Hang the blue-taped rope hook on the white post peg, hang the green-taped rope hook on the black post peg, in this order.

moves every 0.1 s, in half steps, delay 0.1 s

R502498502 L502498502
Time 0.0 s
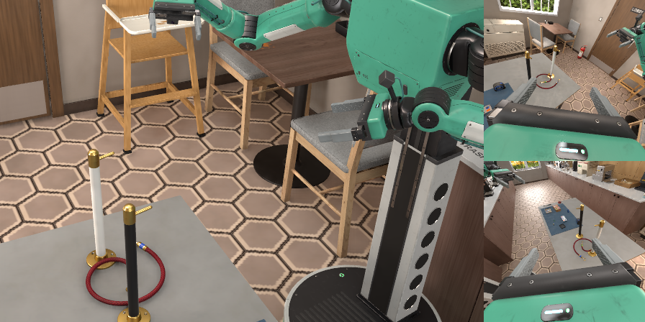C533 R466680668515541410402491480110e520712763 L555676555413538533533493594110e692666513

R502500502 L502502502
R502508500e498510498 L504510500e498512500
R504520500e498524498 L504520500e498524500
R504532500e498534498 L502530500e496536498
R502540502e500540498 L502540502e496540498
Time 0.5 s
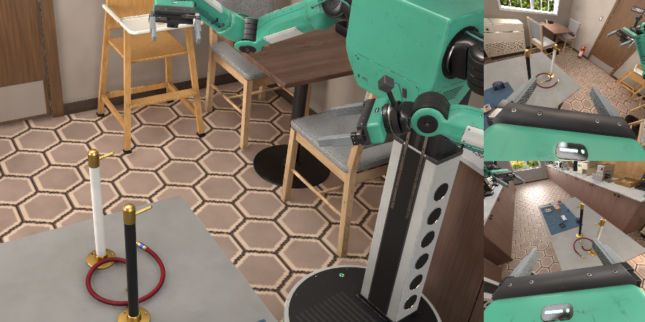C533 R466684668515541410402492480110e520714763 L556680555413538533533493594110e693669513

R502548502e502544498 L502550502e498544500
R502544500e500542498 L502546502e498542500
R502538500e498540498 L502538500e498540500
R502538502e498540498 L504536500e498540500
R504540502e498540498 L504538500e498542500
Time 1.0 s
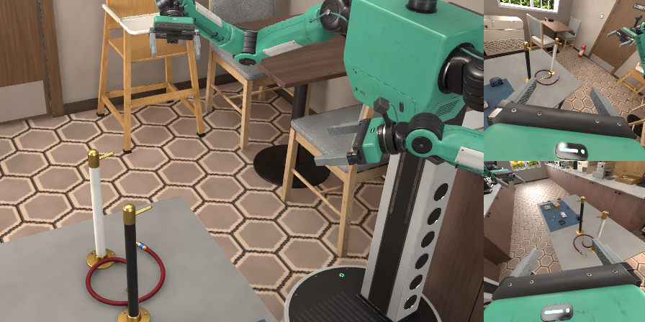C533 R466696668515541410402492480110e520726763 L555692555413538533533493594110e692680513

R504540500e498540498 L502540502e496544500
R502538500e498540498 L502538502e496542498
R502538500e498540498 L502540502e496542500
R502536502e498538498 L502538500e498540500
R504536502e498538498 L502536500e498538500
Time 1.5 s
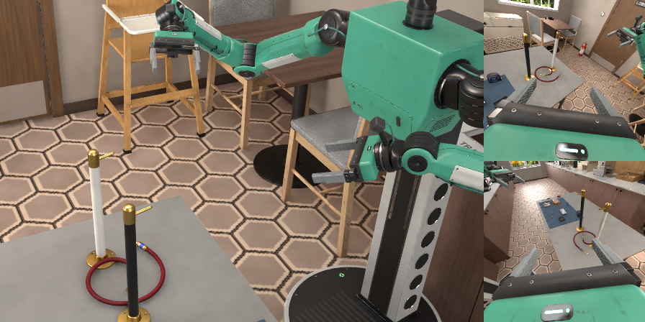C533 R466707668515541410402492480110e520737763 L555703556413538533533493594110e693691513

R502534502e496538498 L502534500e498538498
R502538500e498540498 L502538502e498542500
R502538500e498538500 L502538502e498542500
R504538500e498540500 L502538502e498542500
R504538502e498542498 L504538500e498544500
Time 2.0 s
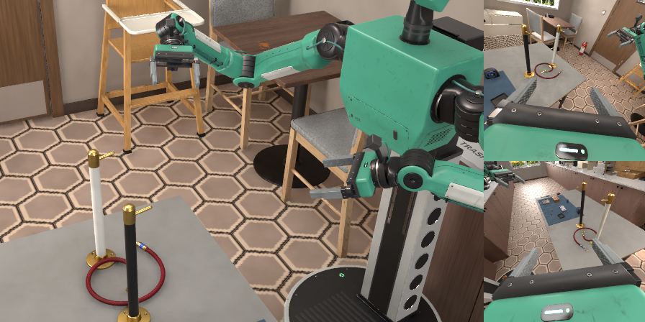C533 R466717668515541410402492480110e520747763 L555714556413538533533493594110e692701513

R502538502e498542498 L504540500e498542500
R502540500e498540498 L502540500e498542500
R502538500e498538498 L502538502e496542498
R502530500e496534498 L502530502e496538498
R502518502e492528498 L502520502e496532498
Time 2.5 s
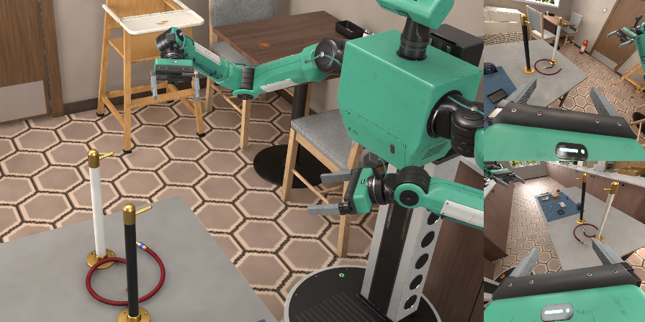C533 R466728668515541410402492480110e520758763 L555725556413538533533493594110e693712513

R502508502 L502508500
hold
hold
hold
hold
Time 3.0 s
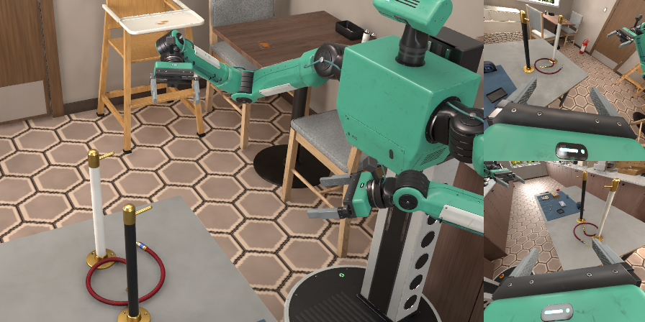C533 R466730669515541410402492480110e520762763 L555726556413538533533493594110e692716513

R500504494502502496500
R498512486504504492494
R495522476508506484500
R491532466511510478490
R489538458513512474500
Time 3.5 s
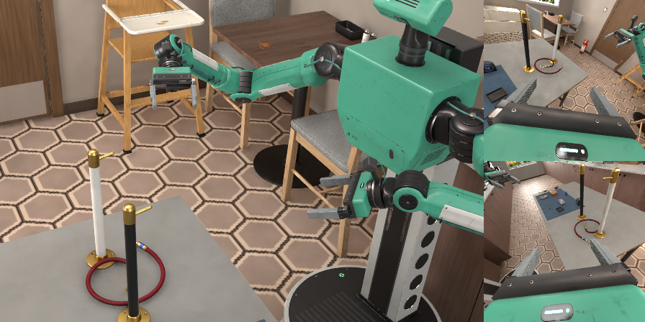C533 R465734664515543411401501484099e518761762 L555726555413538533533493594110e692716513

R487542456515514470495
R487540456515514468500
R489538458515516470496
R489538460517516472500
R489536462517516472496
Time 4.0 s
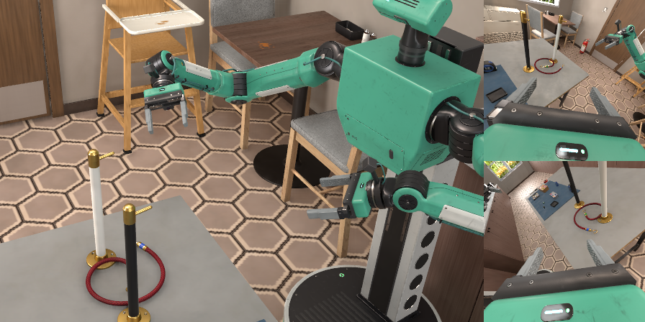C533 R461745652517551416404529499090e513760756 L555726555413538533533493594110e692716513

R489534464515518472500e481506464
R491532466515518472496
R491532466517518472500
R491532466517518472496
R491532468517518474500
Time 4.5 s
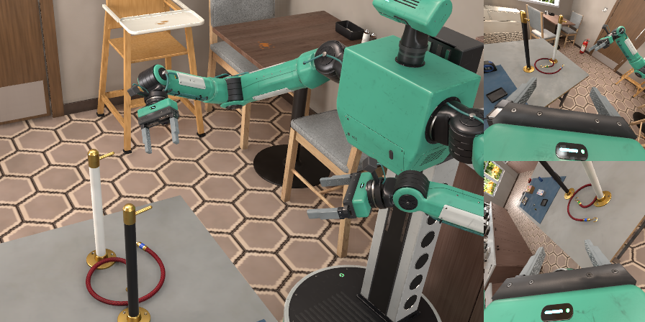C533 R458755642518559421417552520078e508760748 L555726555413538533533493594110e692716513

R491530468517520474497
R491528470517520474500
R491530470515520474496
R491528470517522474500
R493528470517522474497
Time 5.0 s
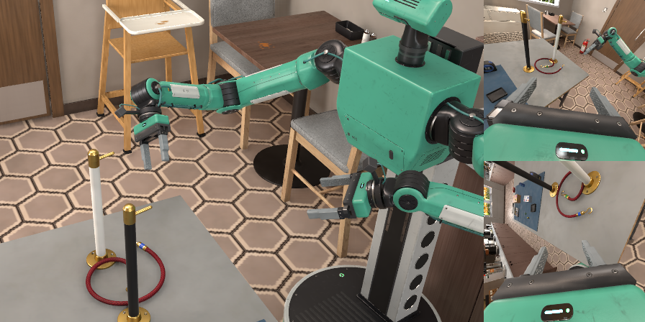C533 R455764632520567428440566545071e504760737 L555726555413538533533493594110e692716513

R493526470517522476500
R493528472517522476497
R493526474519522476500
R493526474519524478497e491502456
R493526474517524478500
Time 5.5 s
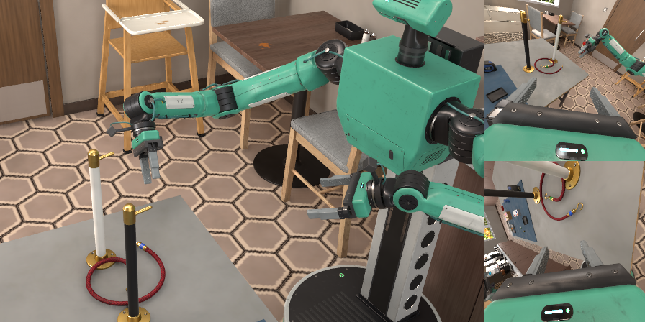C533 R452772624521573435467568566062e501760727 L555726555413538533533493594110e692716513

R493524474517524478497
R491524476516524480500
R493524476518524480497
R493522476518526480500
R495524476518526480497
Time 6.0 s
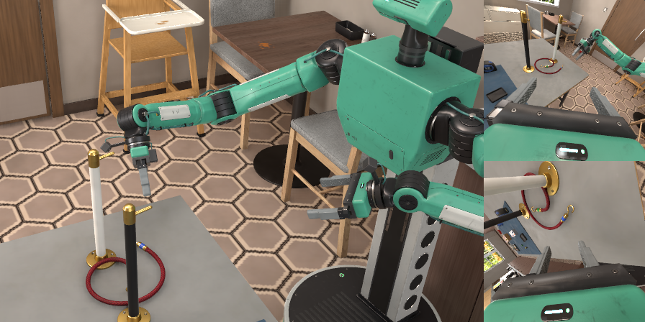C533 R450779617522579443497559581056e499759717 L556726555413538533533493594110e693716513

R495524478516526480500
R493522478516526482500
R493520478518526482500
R495522478518526482495
R495522478518528482500
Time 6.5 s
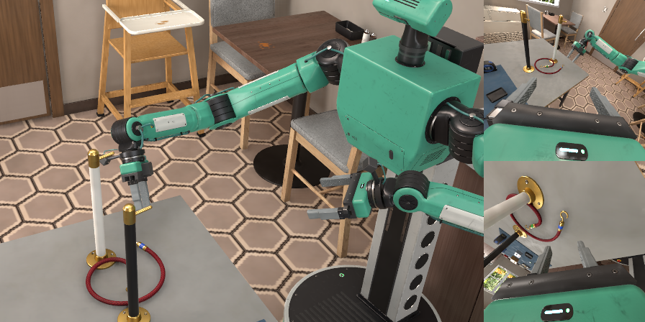C533 R448785611523584450524545586048e497757708 L556726555413538533533493594110e693716513

R493522478518528484497
R493520478518528484500
R492520480518528486500
R494520480516528486500
R496518484514524488497
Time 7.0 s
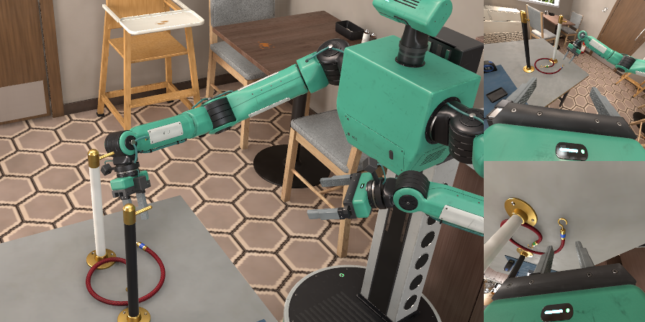C533 R446791605524588459552525582045e497754697 L556726555413538533533493594110e693716513

R498512490512518492500
R498504494508510496500
R500502498
R502500500500502500500
R502498502
